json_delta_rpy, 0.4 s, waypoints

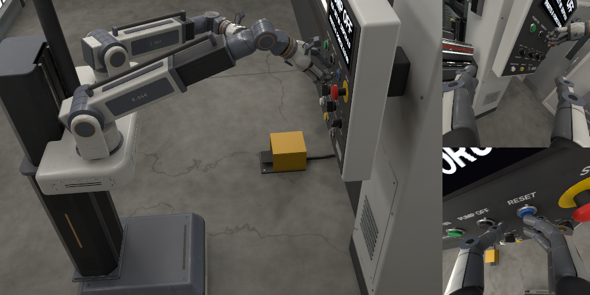R 759 -106 1218, 77 13 -63, -8 -95 -29, 24, tips 0 -21 145, 12 19 146, -12 20 147. L 588 258 1111, 73 -68 -7, -62 -69 37, 126, tips 0 75 145, 12 -74 147, -12 -74 147. Camera 480 -1275 2023, -4 73 -68, 100 -3 -8

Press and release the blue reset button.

{"right": {"position": {"x": 1.1, "y": 0.6, "z": -0.1}, "rotation": {"roll": -0.1, "pitch": -0.4, "yaw": 0.3}, "thumb": {"thumb_x": 0.0, "thumb_y": 0.3, "thumb_z": 0.0}, "index": {"index_x": 0.0, "index_y": 1.1, "index_z": 1.1}, "middle": {"middle_x": 0.0, "middle_y": 0.0, "middle_z": -0.1}}, "left": {"position": {"x": 1.3, "y": -0.8, "z": -0.3}}}
